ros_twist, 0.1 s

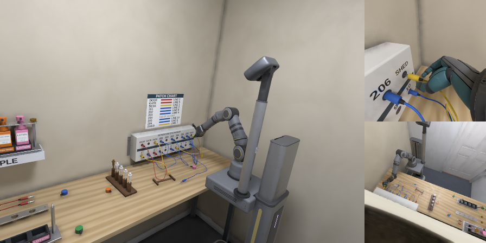R 616 -165 187, 71 0 -71, 0 -100 0, 9, tips 13 24 104, 13 55 105, 5 37 62. Base. Camera -523 1114 777, 69 -67 -26, -67 -74 11

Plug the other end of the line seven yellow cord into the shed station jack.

twist: {linear: {x: 0.000, y: 0.000, z: 0.000}, angular: {x: 0.00, y: 0.00, z: 0.00}}
gripper: {position: 0.005}
thumb: {thumb_x: 0.001, thumb_y: 0.014, thumb_z: 0.000}
index: {index_x: 0.000, index_y: -0.011, index_z: 0.000}
middle: {middle_x: 0.000, middle_y: 0.000, middle_z: 0.000}
cmd_vel: {linear: {x: 0.000, y: 0.000}, angular: {z: 0.00}}
